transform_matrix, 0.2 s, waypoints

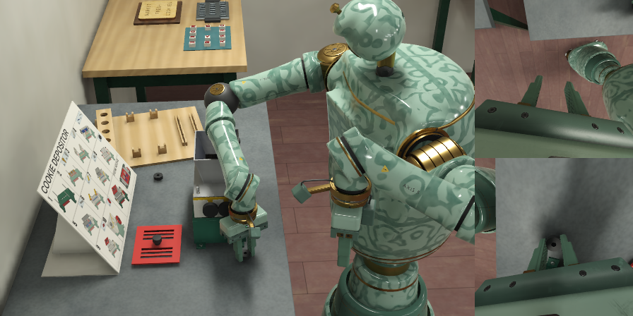R 390 -29 17, -2 1 -100, 97 25 -1, 25. L 312 349 327, -1 0 -100, -52 -85 0, 42. Base. Camera 734 1142 1125, -23 -80 -56, -96 29 -2
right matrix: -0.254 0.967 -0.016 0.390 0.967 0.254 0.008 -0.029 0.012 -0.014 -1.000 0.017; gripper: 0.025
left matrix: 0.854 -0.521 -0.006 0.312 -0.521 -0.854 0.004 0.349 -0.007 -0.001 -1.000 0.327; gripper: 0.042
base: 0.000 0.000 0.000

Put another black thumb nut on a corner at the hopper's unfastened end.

right matrix: -0.253 0.967 -0.016 0.392 0.967 0.253 0.009 -0.029 0.012 -0.013 -1.000 0.055; gripper: 0.016
left matrix: 0.854 -0.521 -0.005 0.312 -0.521 -0.854 0.005 0.348 -0.007 -0.002 -1.000 0.327
